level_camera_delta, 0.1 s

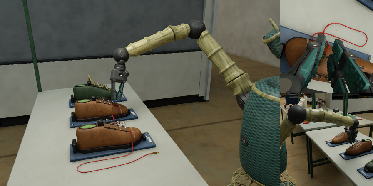R -136 468 1203, -13 89 -43, -92 -27 -29, 16. Camera 1426, 0 35 94, 100 1 0

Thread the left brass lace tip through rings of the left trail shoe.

R497503510481496494500
